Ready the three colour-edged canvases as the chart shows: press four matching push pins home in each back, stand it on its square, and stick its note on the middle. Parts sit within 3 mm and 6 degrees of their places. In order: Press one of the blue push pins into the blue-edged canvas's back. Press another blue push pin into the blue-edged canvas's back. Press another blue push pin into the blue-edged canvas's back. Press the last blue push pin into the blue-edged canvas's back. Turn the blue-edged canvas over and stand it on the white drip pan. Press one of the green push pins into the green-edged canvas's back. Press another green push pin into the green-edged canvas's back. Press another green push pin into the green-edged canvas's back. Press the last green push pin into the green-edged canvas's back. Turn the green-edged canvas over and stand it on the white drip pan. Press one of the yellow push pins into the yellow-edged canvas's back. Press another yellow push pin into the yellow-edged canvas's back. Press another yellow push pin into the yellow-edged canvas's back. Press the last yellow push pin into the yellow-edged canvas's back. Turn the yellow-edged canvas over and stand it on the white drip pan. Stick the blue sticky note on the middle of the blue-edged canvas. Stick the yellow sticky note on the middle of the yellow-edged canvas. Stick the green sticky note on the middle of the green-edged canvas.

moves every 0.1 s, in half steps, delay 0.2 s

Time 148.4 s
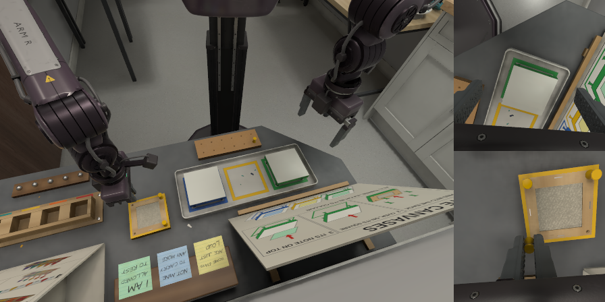C556 R436644307501600500526500404010e401537362 L557616346500600500551500414110e616523383

hold
R499498502
R499502502
R501516503
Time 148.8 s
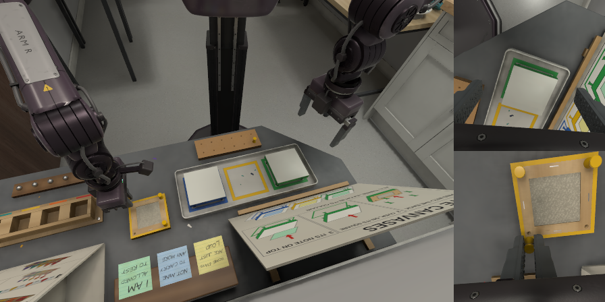C556 R435646306500600500526500404010e402538361 L557616346500600500551500414110e616523383

R503528503
R500528504e518510489
R501520503e515510491
R501518503e511514496
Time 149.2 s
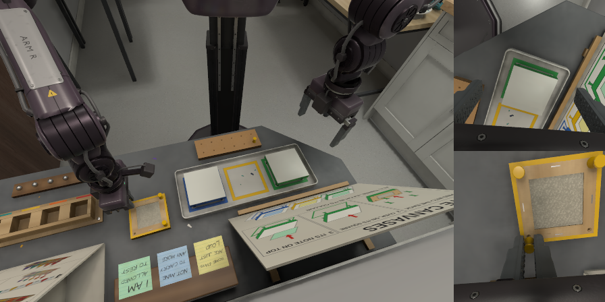C556 R435649306500600500526500404010e403540361 L557616346500600500551500414110e616523383

R499522502
hold
hold
R499506502
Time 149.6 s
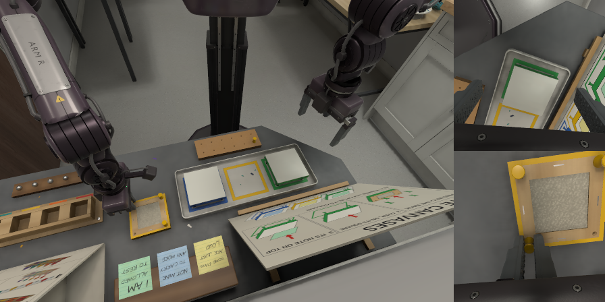C556 R435652306500600500526500404011e404541360 L557616346500600499551500414110e616523383

R499500502
hold
R501500503
hold
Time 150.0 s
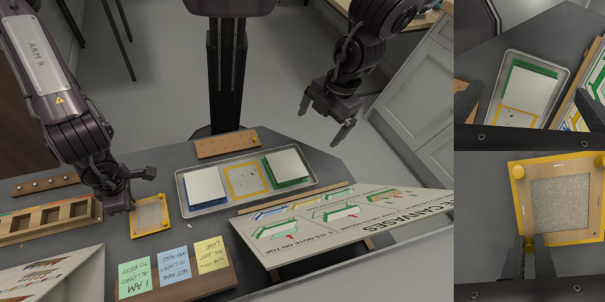C556 R435652306500600500526500404010e404541360 L557616346500600500551500414110e616523383

hold
R501500503500500500513
hold
hold
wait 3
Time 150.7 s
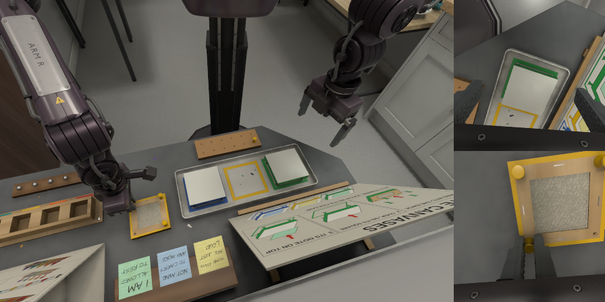C556 R435652306500600500526500404016e404541360 L557616346500600500551500414110e616523383

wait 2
R499494502
R499472502
R503450503
R520444518
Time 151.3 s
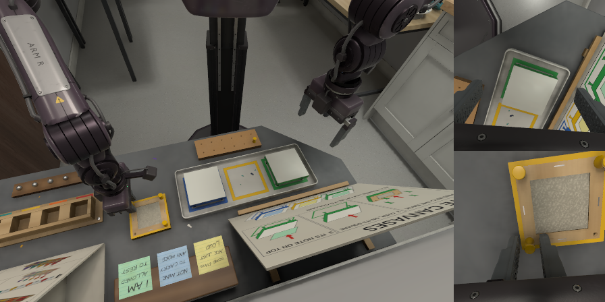C556 R435651306500600500526500404023e404540360 L557616346500600500551500414110e616523383

R544450533
R566462548
R580476556e517488488
R587486560
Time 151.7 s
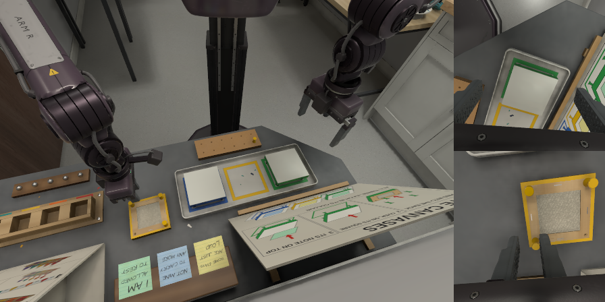C556 R442640310500600500526499404023e401535362 L557616346500600500551500414110e616523383

R590488559
R587492560
R585492561
R586496561
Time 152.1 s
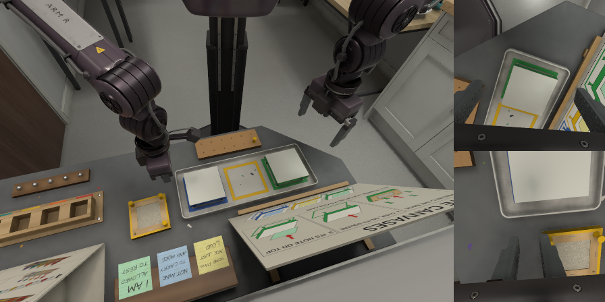C556 R461637323500600500526500404023e405534359 L557616346500600500551500414110e616523383

R587498560
R585500559e561506477
R585500561
R585502561
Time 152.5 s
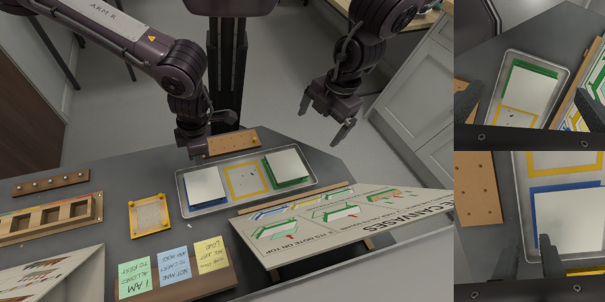C556 R481636335500600500526500404023e415536355 L557616346500600500551500414110e616523383

R587504560
R585510559
R584512558
R578520555
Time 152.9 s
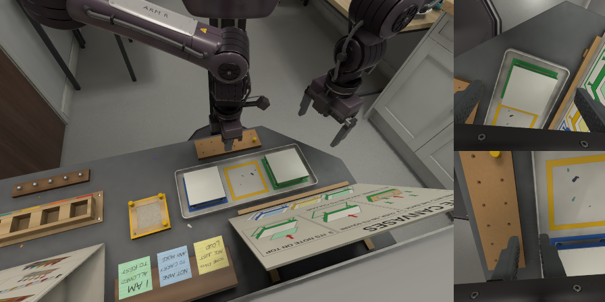C556 R501637348500600500526500404023e431539350 L557616346500600500551500414110e616523383

R571526552
R552526539
R532522526
R514512513
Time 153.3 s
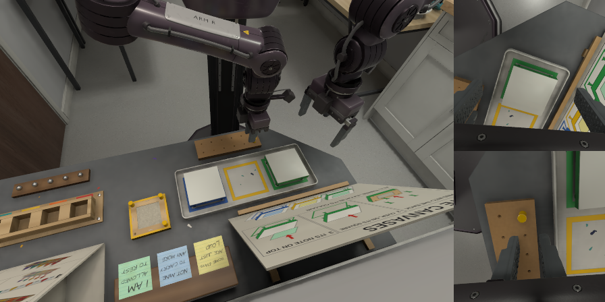C556 R518642359500600500526500404023e449546350 L558616346500600500551500414110e616523383

hold
hold
hold
R499516502
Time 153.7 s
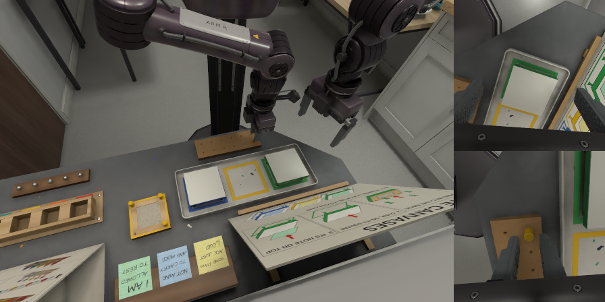C556 R521645361500600500526500404023e454548351 L557616346500600500551500414110e616523383

R499532502e506510505
R498534504
R499526502
R497514501
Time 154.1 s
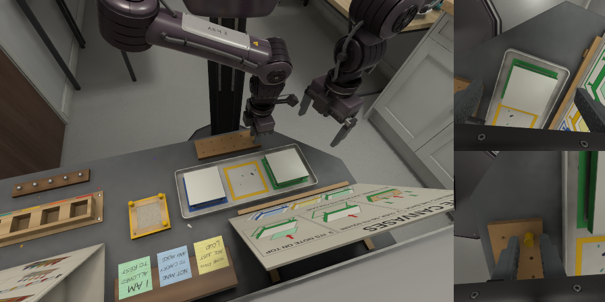C556 R521649361500600500526500404023e455550352 L557616346500600500551500414110e616523383

hold
hold
R499498502500500500477
hold
hold
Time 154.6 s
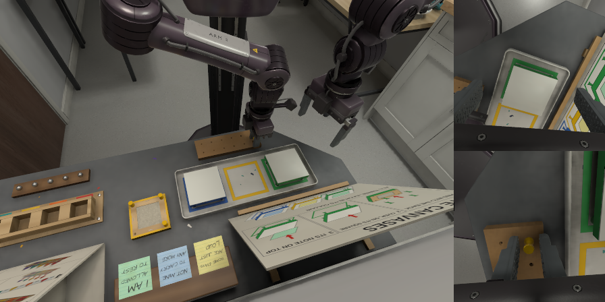C556 R521652361500600500526500404023e455551353 L557616346500600500551500414110e616523383

hold
hold
hold
hold
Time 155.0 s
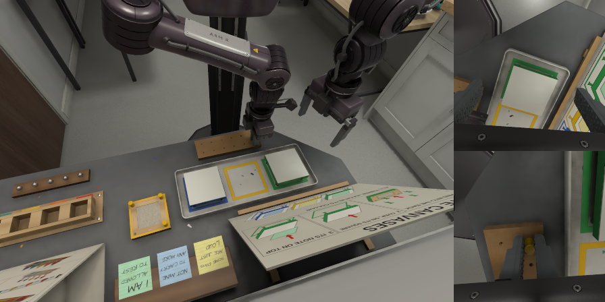C556 R521652361500600500526500404011e455551353 L557616346500600500551500414110e616523383

hold
R497496501
R497482501
R498466504
R498464504
R497468501
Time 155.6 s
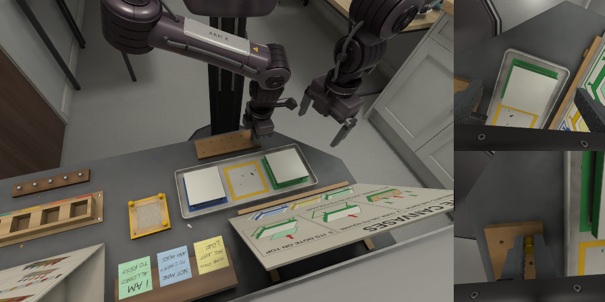C556 R521650361500600500526500404010e455551352 L557616346500600500551500414110e616523383

R497480501
hold
hold
hold
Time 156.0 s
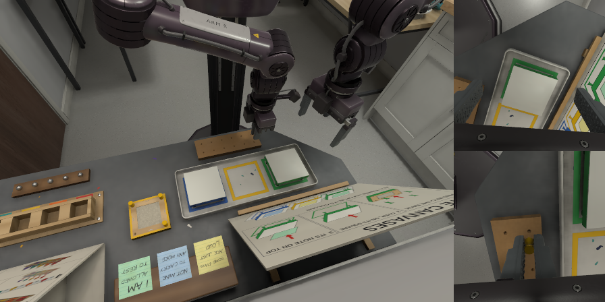C556 R521644361500600500526500404010e454548351 L557616346500600500551500414110e616523383

R482486487
R461472469
R444470450
R431474440
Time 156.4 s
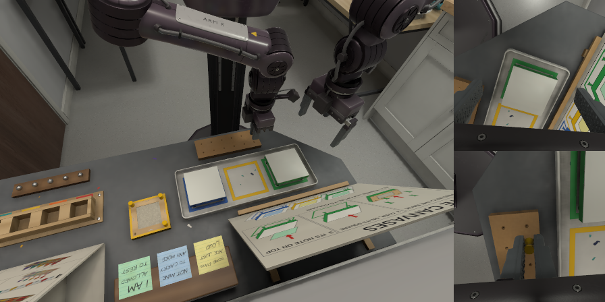C556 R519642359500600500526500404010e452547351 L558616346500600500551500414110e616523383

R427480434e429470496
R425486433e434472501
R427488434
R425492433
